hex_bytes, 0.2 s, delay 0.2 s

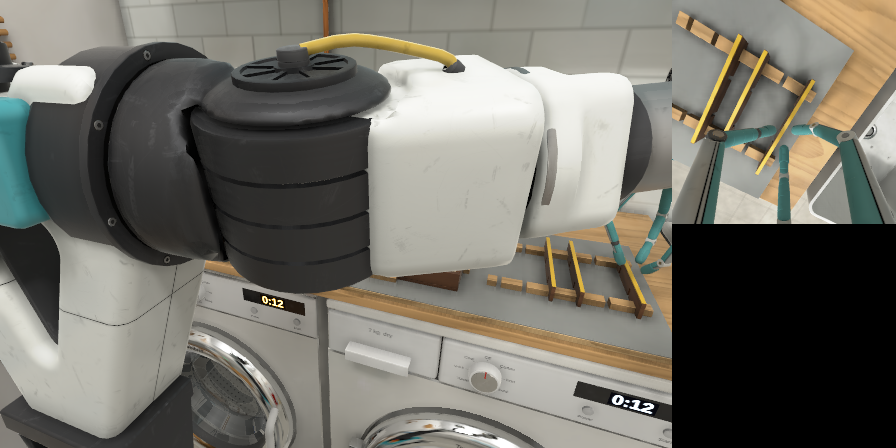R 515 361 597, 0 100 0, 92 0 -39, 28, tips 0 -20 199, 17 10 199, -18 10 199. Base. Camera 427, -1 43 90, 100 2 0

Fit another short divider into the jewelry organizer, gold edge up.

80580584F800800800E4C80081A8007E67F380081A7F3800800800800
